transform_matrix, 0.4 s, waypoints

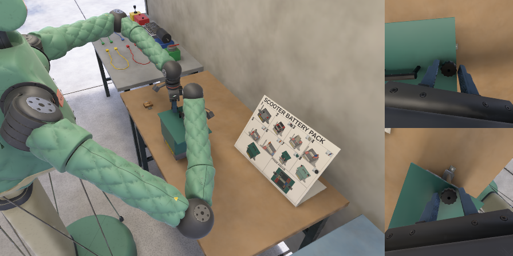R 636 -148 174, 0 -1 -100, -71 -70 1, 41. L 634 62 175, 0 0 -100, 30 96 0, 40. Base. Camera 223 -990 1018, 33 68 -66, 90 -44 -1
right matrix: 0.700 -0.714 -0.003 0.636 -0.714 -0.700 -0.010 -0.148 0.005 0.009 -1.000 0.174; gripper: 0.041
left matrix: -0.955 0.295 -0.003 0.634 0.295 0.955 -0.001 0.062 0.002 -0.002 -1.000 0.175; gripper: 0.040
base: 0.000 0.000 0.000

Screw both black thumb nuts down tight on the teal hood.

right matrix: 0.994 0.107 -0.003 0.636 0.107 -0.994 -0.007 -0.149 -0.004 0.006 -1.000 0.174
left matrix: -0.823 -0.568 0.005 0.634 -0.568 0.823 -0.003 0.061 -0.002 -0.005 -1.000 0.175
